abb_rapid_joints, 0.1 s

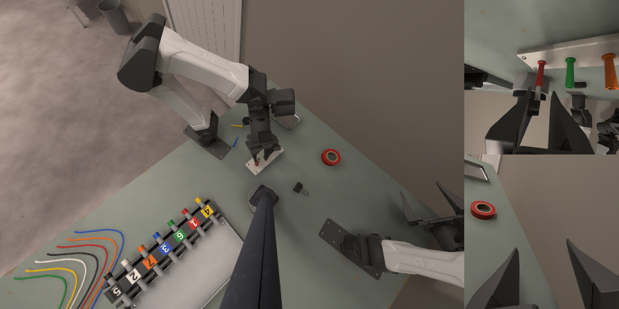R joints -57 -4 145 57 17 27, 273 -320 127, 75 60 -28, 60 -45 66, 75. L joints 54 -25 143 48 44 -72, 99 88 64, -48 -56 -67, 75 -66 3, 33. Camera -116 35 619, 28 23 -93, 62 -78 0
T_ROB_R: MoveAbsJ [-57.3,-3.6,145.0,57.4,17.3,26.9], vmax, fine, tool0;
T_ROB_R: g_MoveTo 75.0;
T_ROB_L: MoveAbsJ [54.0,-25.3,143.0,47.7,44.2,-72.1], vmax, fine, tool0;
T_ROB_L: g_MoveTo 32.5;

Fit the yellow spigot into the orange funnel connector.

T_ROB_L: MoveAbsJ [53.0,-25.3,141.0,52.1,44.0,-74.0], vmax, fine, tool0;
T_ROB_L: g_MoveTo 32.1;
